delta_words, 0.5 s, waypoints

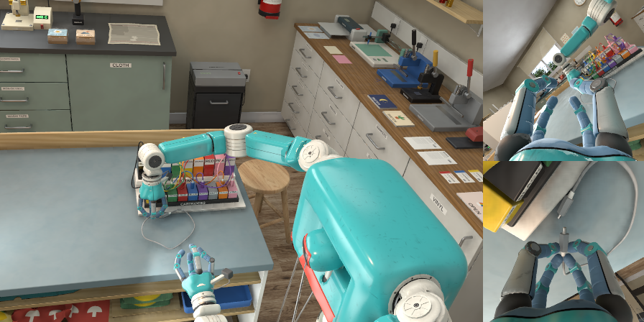R -162 1075 1206, 5 99 -13, 24 -14 -96, 9, tips 0 -14 122, 15 0 122, 0 8 119, -10 0 120. L -19 940 919, -32 -25 91, 95 -1 33, 31, tips 0 22 123, 22 0 123, 0 -22 123, -22 0 123. Base. Camera 1123, 7 56 82, 99 -12 0

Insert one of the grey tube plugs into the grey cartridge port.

R right 5 up 124 near 39 tipaway 7 cw 34 tipleft 1 close 9t500509496i485500492m500492496r509500495 L right 0t500500500i500500500m500500500r500500500 B500500500
